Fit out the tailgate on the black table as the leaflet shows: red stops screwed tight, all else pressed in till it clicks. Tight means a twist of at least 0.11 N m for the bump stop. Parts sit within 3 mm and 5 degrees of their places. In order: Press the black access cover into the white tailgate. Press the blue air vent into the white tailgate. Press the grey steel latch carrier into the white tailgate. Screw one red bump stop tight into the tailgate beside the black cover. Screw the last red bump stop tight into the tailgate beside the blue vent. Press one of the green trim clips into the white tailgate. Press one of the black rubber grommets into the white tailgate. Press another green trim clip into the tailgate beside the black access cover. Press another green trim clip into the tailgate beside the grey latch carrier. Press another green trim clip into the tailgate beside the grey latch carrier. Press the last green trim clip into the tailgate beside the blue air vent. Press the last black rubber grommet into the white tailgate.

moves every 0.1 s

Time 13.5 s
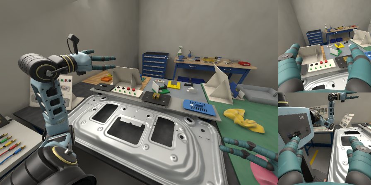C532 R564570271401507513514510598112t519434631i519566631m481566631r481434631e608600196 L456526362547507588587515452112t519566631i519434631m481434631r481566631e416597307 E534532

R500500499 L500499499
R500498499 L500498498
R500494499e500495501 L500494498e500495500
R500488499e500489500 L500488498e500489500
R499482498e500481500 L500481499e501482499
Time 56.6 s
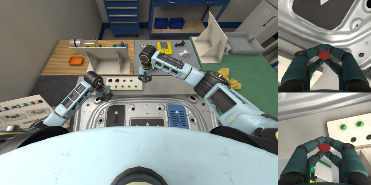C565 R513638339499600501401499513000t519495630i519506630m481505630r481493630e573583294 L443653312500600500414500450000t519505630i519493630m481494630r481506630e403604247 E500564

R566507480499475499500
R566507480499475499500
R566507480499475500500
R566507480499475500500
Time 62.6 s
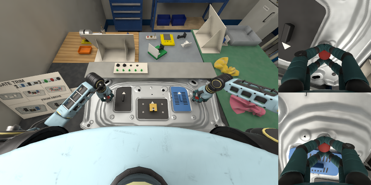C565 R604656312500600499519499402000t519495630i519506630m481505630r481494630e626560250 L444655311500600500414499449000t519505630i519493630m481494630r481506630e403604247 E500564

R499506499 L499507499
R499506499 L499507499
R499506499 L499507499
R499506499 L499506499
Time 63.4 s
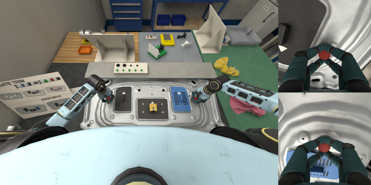C565 R604659312500600500519500402000t519495630i519506630m481505630r481493630e625562251 L444659312500600500414500449000t519504630i519493630m481494630r481505630e404605247 E500564

Rt499510495i500484492m500486492r500516492
Rt499511495i500483491m500485492
hold
R499500498500502500500 L499501499500502500500
R499500498500509500500 L499501499500509500500
R499501498500520500500 L499501499500520500500
R499501498500539499500 L499501499500539500500
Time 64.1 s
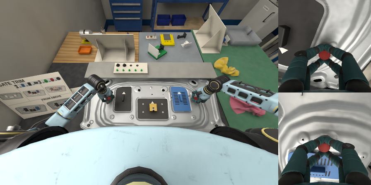C565 R604659312500600500511500401000t519495630i519506630m481505630r481493630e625562251 L444659312500600500410500456000t519504630i519493630m481494630r481505630e403604247 E500564

R499501498500555499500 L499501499500556500500
R499501498499567499500 L499501499500567500500
R499501498499571500500 L499501499499571500500
R499501498499572500500 L499501499499572500500
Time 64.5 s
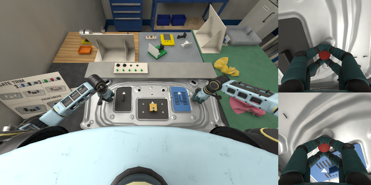C565 R604659312500600500446500416000t519495630i519506630m481505630r481493630e625563251 L444659312500600500403500523000t519504630i519493630m481494630r481505630e397599251 E500564

R499501498500572500500 L499501499499572500500
R500501498500572499500 L499501498500572500500
R500501498500572499500 L499501498500572500500
R500501498499572500500 L499501498500572500500
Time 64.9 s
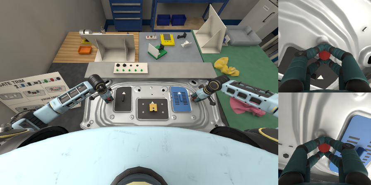C565 R604659312500600500401500483000t519495630i519506630m481505630r481494630e625563251 L444659311500600500452500588000t519504630i519493630m481494630r481506630e393593255 E500564

R500500497499572500500 L499501499499572500500
R500500497500572500500 L499501499499572500500
R500501497500572500500 L499501499499571500500
R499500497500572500500 L498501498500571500500
